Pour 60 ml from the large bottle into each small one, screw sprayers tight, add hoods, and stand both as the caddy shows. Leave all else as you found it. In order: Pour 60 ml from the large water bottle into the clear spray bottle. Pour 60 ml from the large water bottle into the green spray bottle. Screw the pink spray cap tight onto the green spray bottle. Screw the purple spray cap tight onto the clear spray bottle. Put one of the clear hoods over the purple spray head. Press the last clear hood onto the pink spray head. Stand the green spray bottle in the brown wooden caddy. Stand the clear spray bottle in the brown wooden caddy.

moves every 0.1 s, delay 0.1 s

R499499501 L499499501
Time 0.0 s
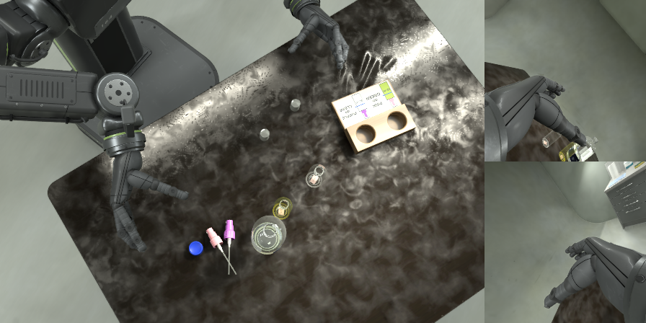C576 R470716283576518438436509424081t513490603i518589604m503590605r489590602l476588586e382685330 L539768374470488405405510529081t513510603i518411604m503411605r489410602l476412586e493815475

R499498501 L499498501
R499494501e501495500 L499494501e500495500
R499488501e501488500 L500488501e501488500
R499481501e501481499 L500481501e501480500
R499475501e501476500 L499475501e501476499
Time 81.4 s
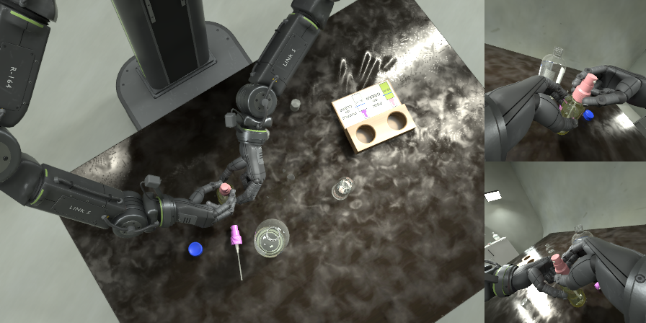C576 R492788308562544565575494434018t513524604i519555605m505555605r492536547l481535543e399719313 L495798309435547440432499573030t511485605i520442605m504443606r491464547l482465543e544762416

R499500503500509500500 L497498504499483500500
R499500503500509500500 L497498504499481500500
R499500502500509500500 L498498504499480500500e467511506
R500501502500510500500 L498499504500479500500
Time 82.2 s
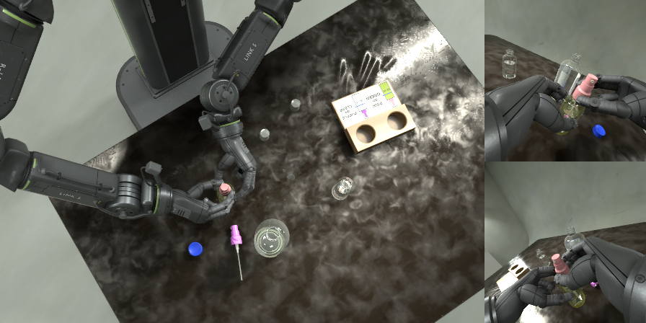C576 R492788308573544552560494420018t513524604i519555605m505555605r492536547l481535543e391725320 L494798310465547419408499539030t511485605i520442605m504443606r491464547l482465543e524768419

R500501502500503500500
hold
hold
hold
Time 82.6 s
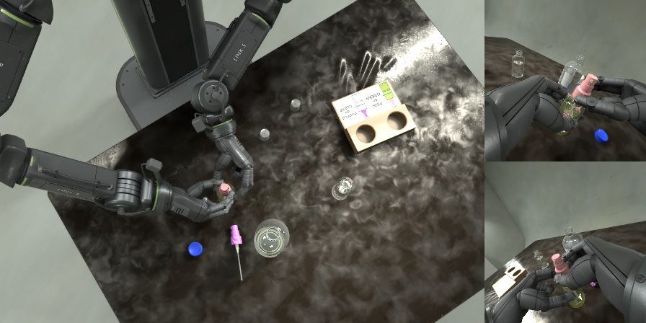C576 R492788308575544550558494419018t513525604i519555605m505555605r492536547l481535543e390726321 L494798310470547417406499533030t511485605i520442605m504443606r491464547l482465543e521768419

R500500502
Rt500508498i500497499m500495498
Rt501500500i500499500m500499500
Rt500499500i500501500m500501500
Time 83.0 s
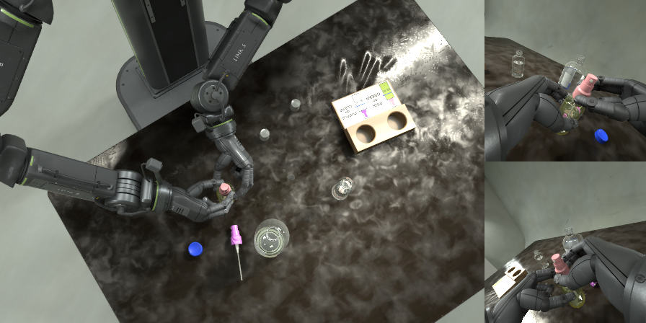C576 R492788308575544550558494419019t514523604i520555605m505555605r492536547l481535543e390726321 L494798310470547417406499533030t511485605i520442605m504443606r491464547l482465543e521768419

Rt500499500i500502500m500502500
Rt499499500i500503500m500503500
Rt499498500i500503500m500503500
Rt499491500i500508500m500508500r500500502l500499503
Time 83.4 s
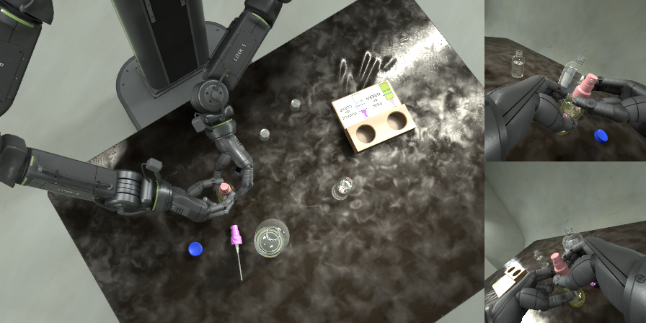C576 R492788308575544550558495419025t513521605i520559605m505559606r492536547l481535543e390726321 L494798310470547417406499533030t512485605i520442605m504443606r491464547l482465543e521768419

Rt499492500i500506500r500499503l500499502
Rr500498506l501498505
Rl500500503
Rl500500503
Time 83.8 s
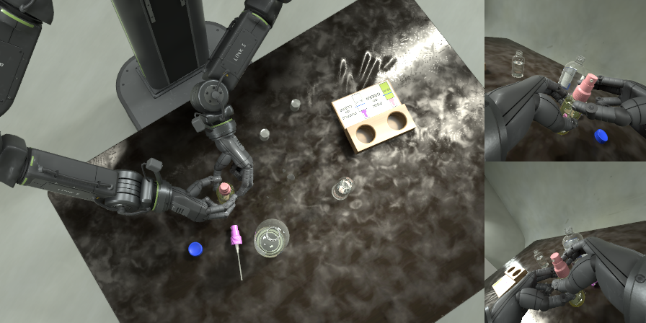C576 R492788308575544550558495419038t513514605i520564605m505565606r492534552l482533547e390726321 L494798310470547417406499533030t512485605i520442605m504443606r491464547l482465543e521768419

Rr500500502l500500501
Rr500500503l501499502
Rl501499502
hold
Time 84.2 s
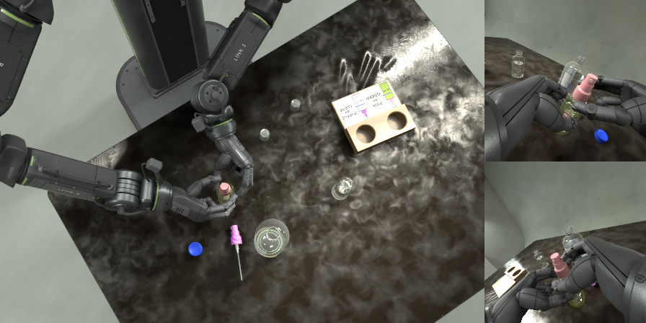C576 R492788308575544550558495419038t513514605i520564605m505565606r492534555l482533549e390726321 L494798310470547417406499533030t512485605i520442605m504443606r491464547l482465543e521768419

hold
R500498501498499501500 L501498501501502499500
R501495500494496502500 L501495500503504497500
R501492500490493504500 L502492500506507495500
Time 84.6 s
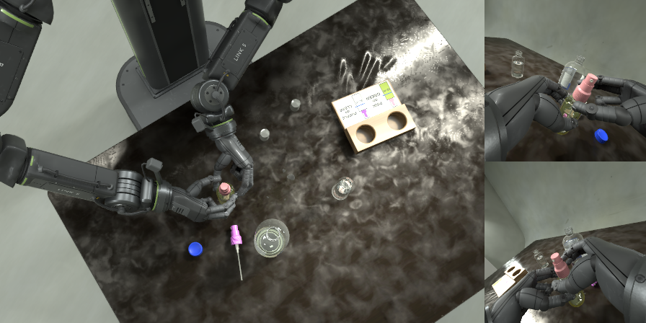C576 R492788308573546550559493419038t513514605i520564605m505565606r492534556l482533550e390725320 L494798310469549418406500535030t512485605i520442605m504443606r491464547l482465543e521768419

R501489499486490505500 L503489500508509494500
R501488499484489506500 L504487500509511493500
R501488498483489506500 L504487500510512493500e524494492
R501488499483489507500 L503487500510513493500
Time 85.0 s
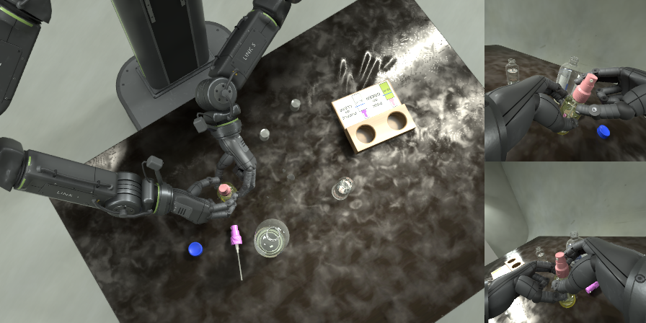C576 R492785308564559549568485429038t513514605i520564605m505565606r492534556l482533550e390720318 L495795310465559427411503546030t512485605i520442605m504443606r491464547l482465543e527767418

R501488499483489507500 L503487500510512492500
R501488500483489507500 L503486500510512492500
R501488500483489508500 L504486500510512492500
R501489501483489508500 L503486500511512493500
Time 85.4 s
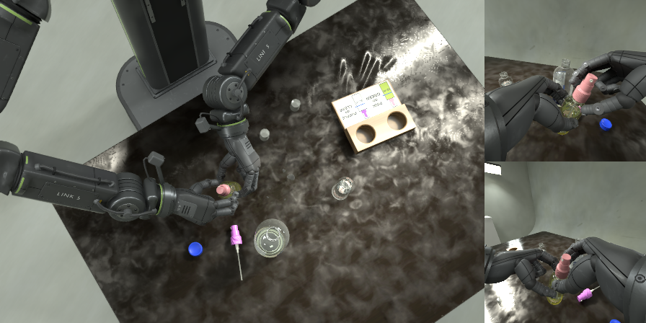C576 R492782307553573544578478442038t513514605i520564605m505565606r492534556l482533550e392713314 L496791310462570440419505558030t512485605i520442605m505443606r491464547l482465543e534765414

R501489501483489508500 L503487500511512493500
R501489501483489508500 L503488500510512493500
R500490501484490508500 L503488500509511493500
R501492501484485504500 L502490500507509495500
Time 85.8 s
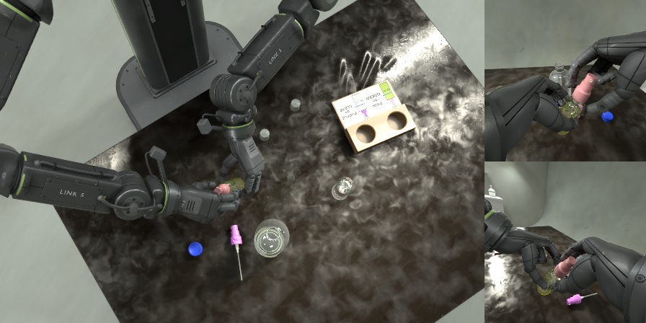C576 R491779306541585534587476456038t513514605i520564605m505565606r492534556l482533550e394704311 L496787310461580454428504569030t512485605i520442605m505443606r491464547l482465543e540761409

R501495502484475497500
R501497501482462489500
R500499501479450483500
R499500501476442480500
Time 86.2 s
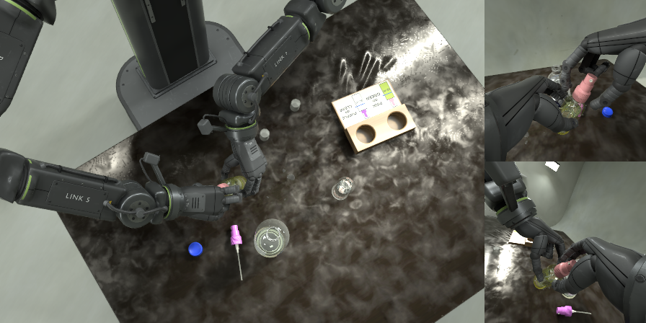C576 R492778306537588530591460506038t513514605i520564605m505565606r492534556l482533550e400701308 L497786310461582459431503572030t512485605i520442605m505443606r491464547l482465543e542760407

R499500502475439480500
R499500502476440480500e547508490
R500499502478443481500
R501499502483455485500
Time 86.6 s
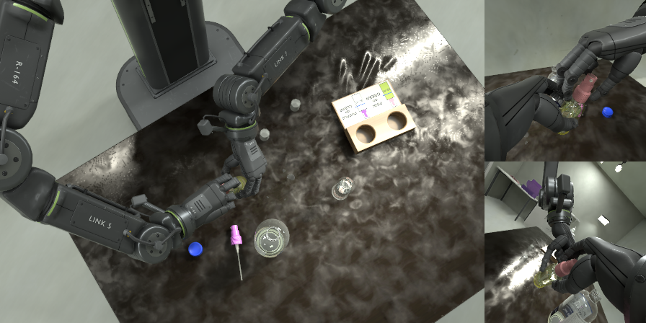C576 R491778306537588530560453565038t513514605i520564605m505565606r492534556l482533550e414704305 L497786310461582459431503572030t512485605i520442605m505443606r491464547l482465543e542760407

R501499502489473491500
hold
hold
hold
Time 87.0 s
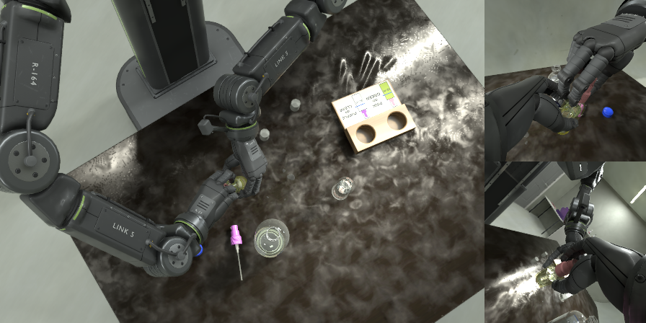C576 R491778306537588530539456581038t513514605i520564605m505565606r492534556l482533550e419704304 L497786310461582459431503572030t512485605i520442605m505443606r491464547l482465543e541760407

hold
R501498502500500501500t500503500i500498501m500497500 Lt503476494i499512497m500512496
R501498503499500501500t500505500i500496501m500494500 Lt503474493m500513495
Rt500505500i500495500
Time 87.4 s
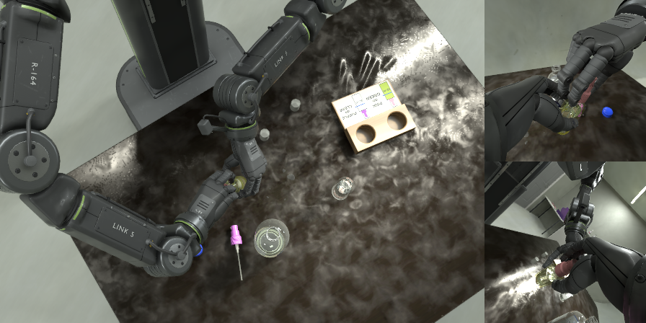C576 R492778306536588530539457581034t513516605i520563606m505562606r492534556l482533550e420704304 L497786310461582459431503572030t512485605i520442605m505443606r491464547l482465543e542760407

Rt500505500i500493500m500494500
Rt500504500i500493500m500494500
R500499501501502501500t500504500i500494500m500494500 L500499502500500499500i498513496
R500499501506514505500t500505500i500493500m500494500 L500499502499498499500e500499497
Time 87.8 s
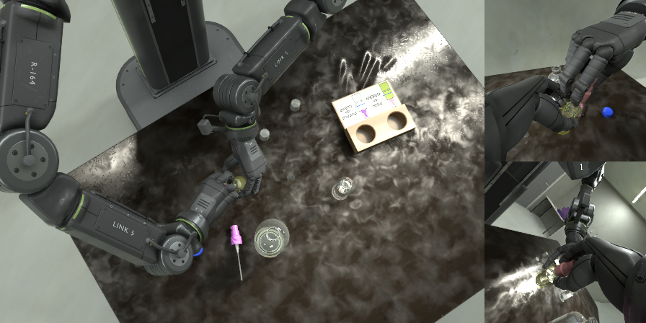C576 R491777306536589529540457581022t513521605i520555606m505555606r492534556l482533550e419704304 L497786310461582459431503572030t512485605i520442605m505443606r491464547l482465543e541760407

R500499501511529510500t500505500i500493500m500494500 L500499502499496498500
R500499502518545515500t500501499i500498499m500498499 L499499502498494498500
R500499502522555518500t501510497i499495497m500496497r500500499l500500499e460493507 L499499502497493498500
R499499501524561519500t503519494i498492496m500493496r500500497l500500498 L498499503496492498500
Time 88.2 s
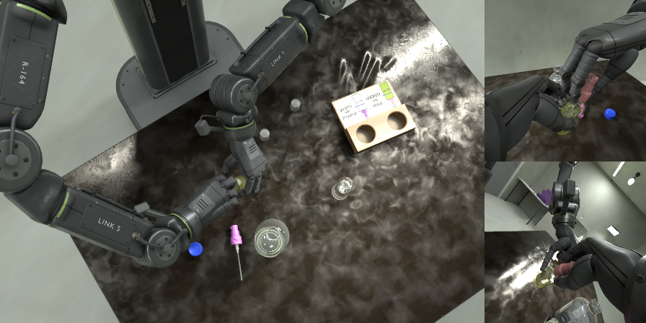C576 R492778306535589529574454549019t512521605i520552606m505552605r492534556l482533550e410703305 L497786310465582456427506568030t512485605i520442605m505443606r491464547l482465543e540761407

R500499501525563520500t503524492i498489496m499490495 L499499503496492497500
R500499501525563521500l501500498 L500499503497492497500
R500499501526563521500r500500498l501500498 L499499502497492497500
R499499502525563521500m500490496r500500498 L499499502497492497500
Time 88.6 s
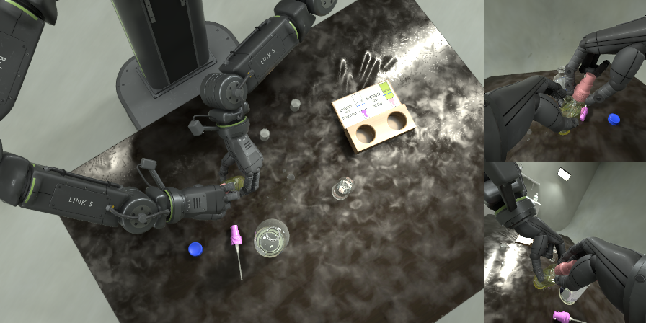C576 R492777306536589530592472474016t512523604i520552605m504552605r492534553l483533547e398700309 L497786310472582449421511561030t513485605i520442605m505443606r491464547l482465543e536762407

R499499502525563521500i498488496r500500498l500500498 L499500502496492497500
R498499502525563521500e500517503 L499500502496492497500
R499499501525563521500r500500498l500500498 L499500502496492497500e483505503
R500499501524563521500 L500500502497492497500
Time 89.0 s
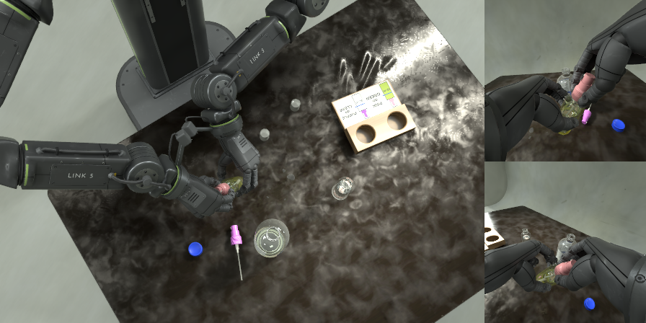C576 R492777306537588530544513411016t512523604i521552605m505552605r492533550l482533545e396705311 L496786310480580443416516552030t513485605i520442605m505443606r491464547l482465543e532763408

R500499501524563522500e541504486 L500500502497491498500e478506505
R500499502524563522500t504521493r499501498l500501499 L499500502497491498500
R500499502524562522500e554491485 L499500502497492497500e478504504
R501498502523559521500e555478486 L499500502497492497500t501474493i499512497
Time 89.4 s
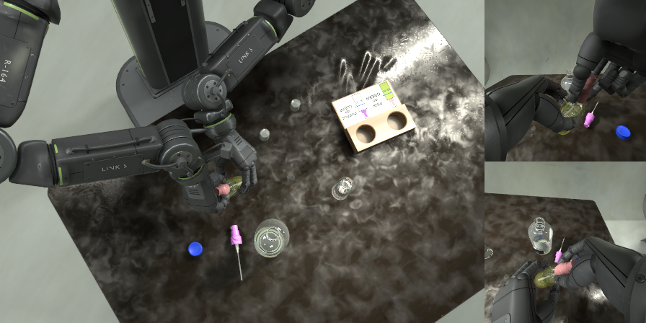C576 R491778306537588530479539410016t513523604i521552605m505552605r492534548l482534544e409706306 L496786310487579440412520544030t512485605i520443605m505443606r491464547l482465543e525765409

R501498502521552519500e553469489 L499500502497493498500e491500498
R502497501514536513500
R502497500507519507500r500501499l500501499 L500499502498498499500
hold
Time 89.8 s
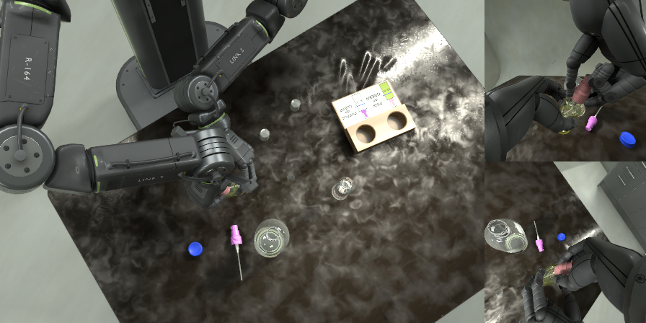C576 R492778307536589529435546440016t514523604i521552605m505552605r491534548l482534544e422699303 L496786311493577437410522538030t512485605i521443605m505443606r491464547l482465543e523765409

hold
L499500501500500500500
L500500501
hold
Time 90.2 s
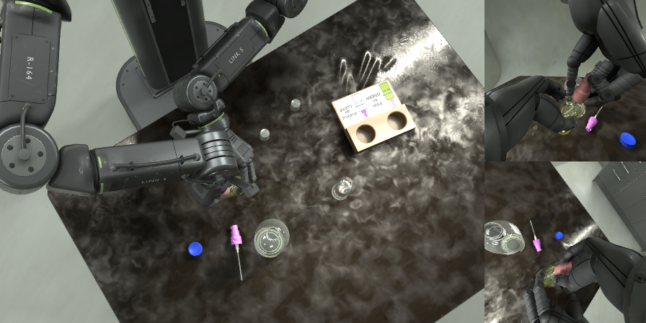C576 R491778307536589529434546441016t513523604i521552605m505552605r491535547l482535543e423698303 L496786311493577437410523538030t512485605i521442606m505443606r491464547l482465543e523765409

hold
R501498500
hold
Rt501521493r500501500
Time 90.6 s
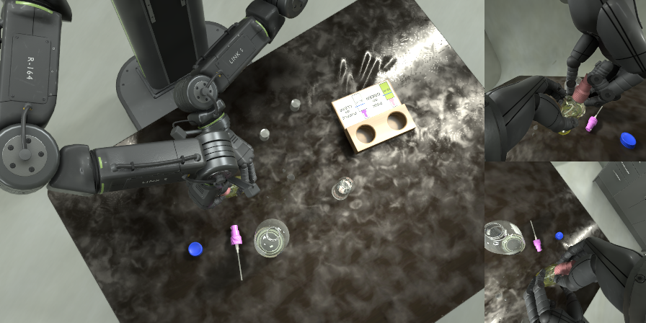C576 R492778306536589529434546441016t513523604i521552605m505552605r491535547l482535543e423698303 L496786311493577437410523538030t513485605i521442606m505443606r491464547l482465543e523765409

hold
hold
hold
Rt501511497i498494498m500495498
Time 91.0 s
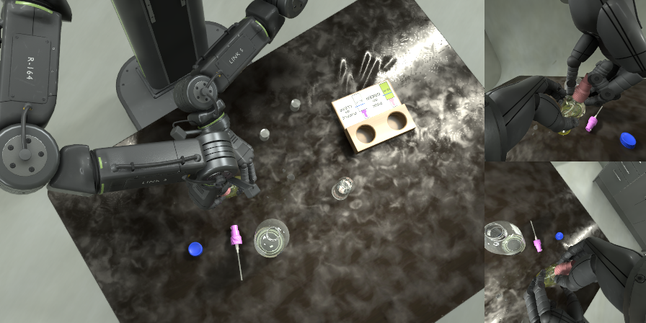C576 R492778306536589529434546441016t513523604i521552605m505552605r492536547l482535543e423698303 L496786311493577437410523538030t513485605i521442606m505443606r491464547l482465543e523765409

Rt501500500i500500501m500499500
Rt500499500i500501500m500501500
Rt500499500i500501500m500501500
Rt500498499i500502499m500502499
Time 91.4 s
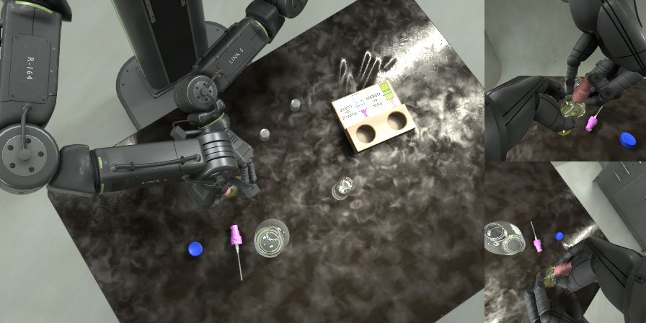C576 R492777306536589529434546441020t513521605i521554606m505554606r492536547l482535543e423698303 L496786311493577437410523538030t513485605i521442606m505443606r491464547l482465543e523765409

Rt500498499i500502499m500502499
Rt500493500i500509500m500509500r500498502l500499503
Rt500495501i500508500m500510500r500498503
Rm500507500r500499505l500498505
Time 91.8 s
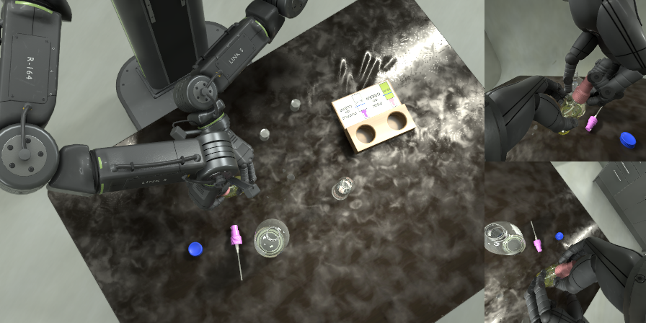C576 R492777306536589529434546441032t513517604i521561606m505562605r492534549l482534545e423698303 L496786311493577437410523538030t512485605i521443606m505443606r491464547l482465543e523765409

Ri499502500m500502500r500500504
Rm500499500l500500502
Rr500500502l501500501
R500499502497493498500r500500502l501500501e500493500 L501499501500501500500
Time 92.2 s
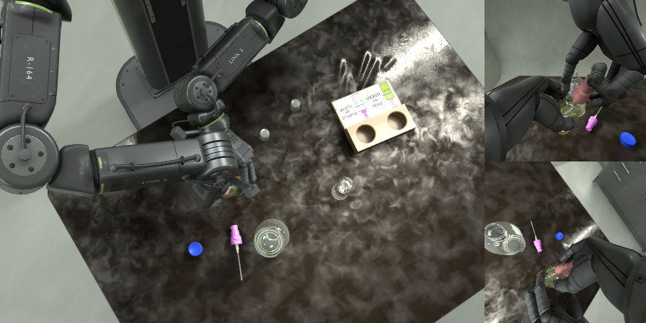C576 R492777306536589529434546441035t512515605i520563606m505563605r492534553l482533548e423698303 L496786311493577437410523538030t512485605i521443606m505443606r491464547l482465543e523765409

R500499501491479493500l501500502 L501499501501503501500e500501502
R500499501485463488500r500500502e481490501 L501499501502505502500e500503505
R500500502480450483500l500500501 L501500501503506502500
R500498502477442481500 L501498501503507502500e503503505
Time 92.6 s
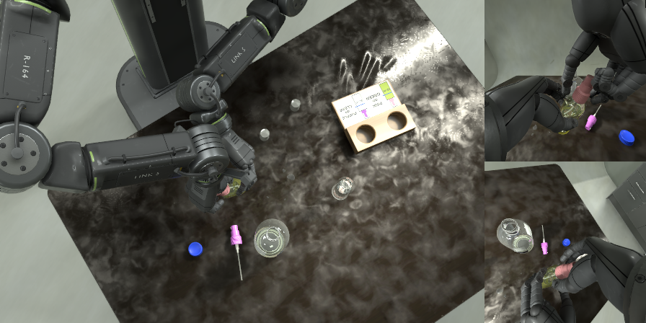C576 R492777306536589529464542417035t513515605i520563606m505563605r492534555l482533550e418696304 L496786310489578439412521542030t512485605i521443606m505443606r491464547l482465543e523766410

R500499502475438479500 L502499501503508502500
R500499502475437479500 L502499501503508503500
R500499502475437479500 L502499500503508503500
R499499503474437479500 L502499500503508503500
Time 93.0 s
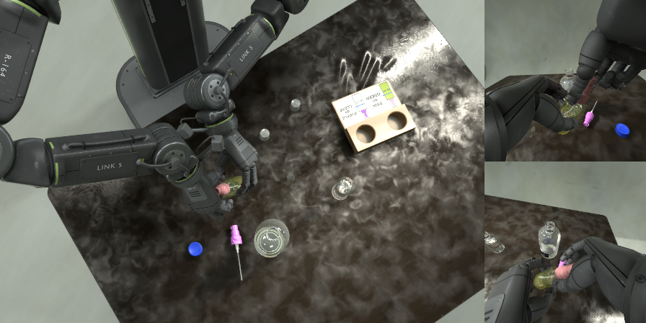C576 R492777306535589530537516408035t513515605i520563606m505563605r492534555l482533550e403698307 L496786310481580443415516551030t512485605i521443606m505443606r491464547l482465543e525766411

R499499502474437478500 L502499500503508503500
R499499502474437478500 L501499500503508503500
R498500501475437478500 L501498500503508503500i497513496e516495496
R498500501475436479500 L502499500503508503500
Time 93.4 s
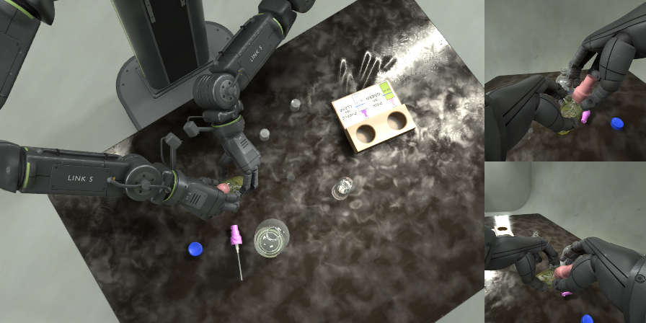C576 R492777306536589529591474466035t513515605i520563606m505563605r492534555l482533550e396701310 L497786310473581449421511560030t512485605i520443606m505443606r491464547l482465543e529765411

R498501501475436479500 L502499501503508503500
R499500501475437479500 L502499500503509503500
R499500501475437479500 L501499501503509503500
R499499501476439480500 L501499500503508503500
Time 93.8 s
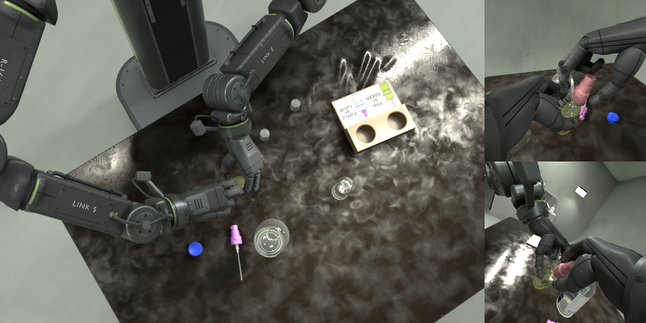C576 R492777306536589529583455534035t513515605i520563606m505563605r492534555l482533550e404706308 L497786310466582454426507567030t512485605i519442605m505443606r491464547l482465543e534764410

R500499501478443482500 L501499501503507502500
R501499501483456486500 L501499501502506502500
R501499501490473491500
hold
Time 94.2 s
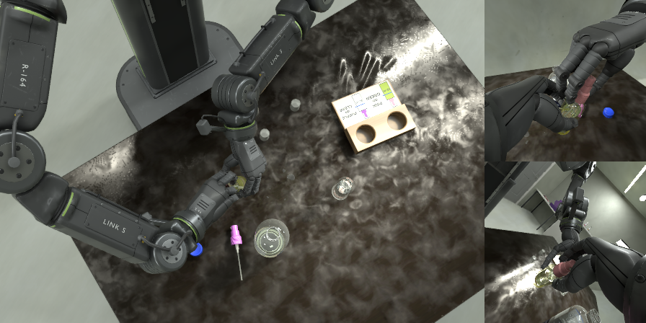C576 R492777306536589529542457580035t513515605i520563606m505563605r492534555l482533550e416708305 L497786310461582459431503572030t512485605i519442605m505443606r491464547l482465543e537763410

hold
hold
L501499501
hold
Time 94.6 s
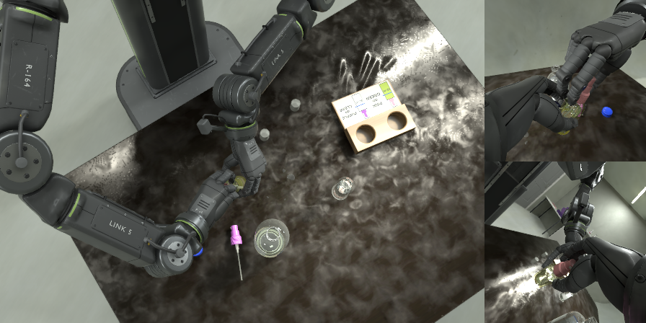C576 R492777306536588530539457581035t513515605i520563606m505563605r492534555l482533550e417708305 L496786310461582459431503572030t512485605i519442605m505443606r491464547l482465543e537763410

hold
hold
R500499502 L501500502
hold
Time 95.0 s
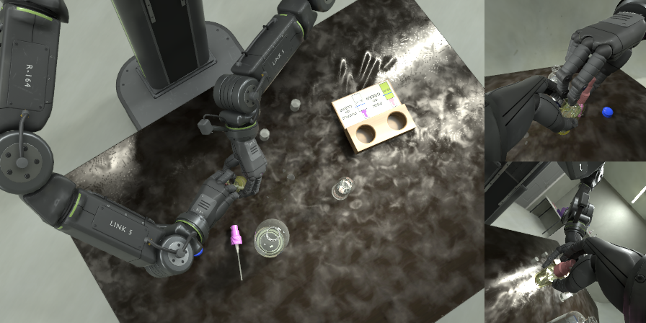C576 R492777306536588530539457581035t513515605i520563606m505563605r492534555l482533550e417708305 L497786310461582459431503572030t512485605i519442605m505443606r491464547l482465543e537763410

R500500502
L501499501
hold
hold
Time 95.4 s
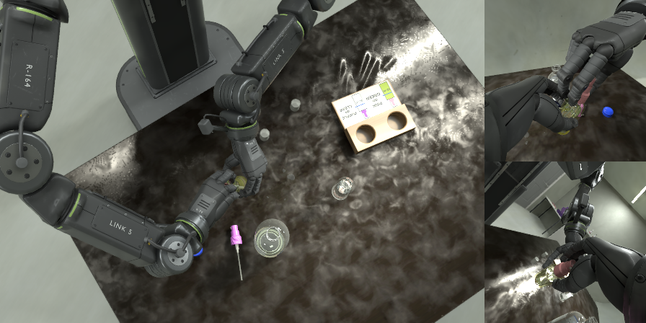C576 R492778306536588530539457581035t513515605i520563606m505563605r492534555l482533550e417709305 L497786310461582459431503572030t512485605i519442605m505443606r491464547l482465543e537763410

R501500502t500504500i500497500m501497500 Lt502471491i499515495m500514494
Rt500506500i500494500m501495500 Lt503468490i499516495m500515494
R501500502t500506500m500495500 Lm500516494
Rt500506500i500494500m500495500 Lt504468489m499516493
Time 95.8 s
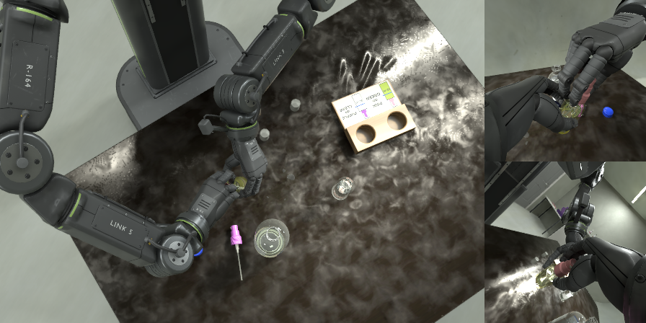C576 R492778306536588530539457581025t513521605i520558606m505558605r492534555l482533550e417709305 L497786310461582459431503572029t511485605i520443605m506443606r491464547l482465543e537763410

Rt500505500i500494500m500495500
R500500502500502501500t500505500i500494500m500495500
R500500502505514505500t500500499i500499500m500495500 L500499502500498499500
R500499502511529510500t500503499i500498499m500499500 L500499502499496499500
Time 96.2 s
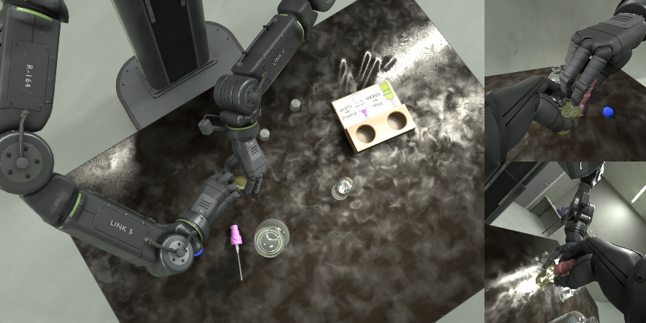C576 R492778306536589529543457579019t512523605i520555606m505554606r492534555l482533550e416709305 L497786310461582459431503572029t511485605i520443605m504443606r491464547l482465543e537763410

R500499502518545515500t501514496i499492498m500495498r500500499l500500499 L499499502498494498500e494502499
R499499501522555518500t503525491i498487496m499491495r500500497l500500498 L498499503497493498500
R499499501524561520500t505532486i498484494m499486493l501500498 L498499503496492497500
R500499501525563520500t505530487i497484494l501500498 L499499503496492497500
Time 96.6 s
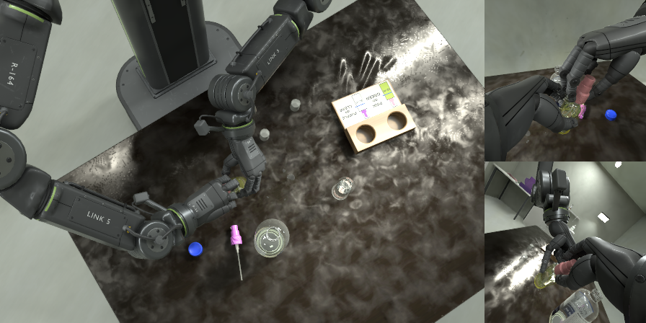C576 R492778306535589529584456532016t511525604i520554606m505553605r492534553l482533548e403707308 L497786310466582454426507567029t512484605i520443605m504443606r491464547l482465543e535764410

R500499501525563520500r500500498l501501498 L500499503497492497500
R500498501525563520500r500500498 L500499502497492497500
R500499501525563521500t506529487r500500498l500500498 L499499502497491497500
R500499501525564521500 L499500502496491497500
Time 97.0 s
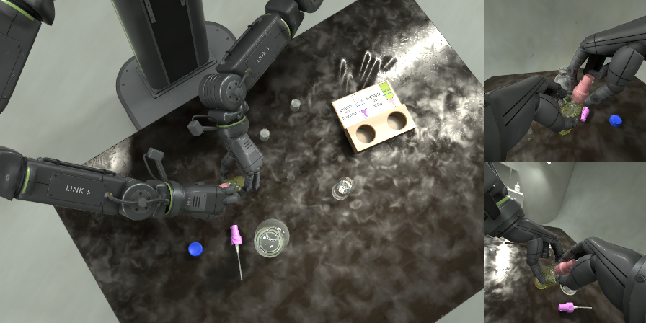C576 R492778307536588530587480456016t511525604i519553606m505553605r492534551l483534546e396701310 L497786310474581448420512559029t512484605i520443606m504443606r491464547l482465543e531765411

R499499501524563521500r500500498l500500498 L499500502496492497500
R499500501524563522500 L499500503496492497500
R499500501525563522500 L499500503497492497500
R500500501525563522500r500501498l500501498e542495487 L499500503497492497500
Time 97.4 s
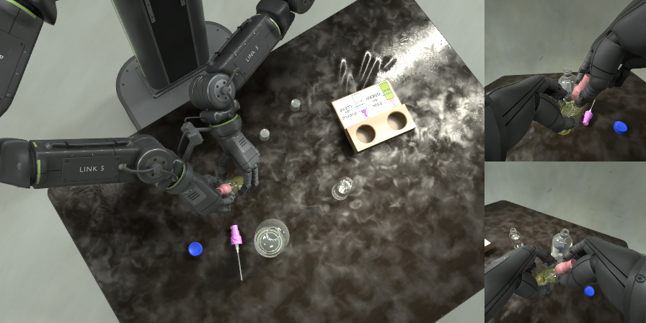C576 R492778306537588530535517408016t512525604i519554606m505553605r492534549l482534544e403699307 L497786310482580443415517550029t513484605i520442606m504444606r491464547l482465543e526766411

R500499502525563522500 L499500502497492497500
R501498501524562522500 L499499502496492497500
R501498502523558521500e546499494 L499499502496492498500
R501498502521552519500i498484494r499501499e542490495 L499499502497493498500
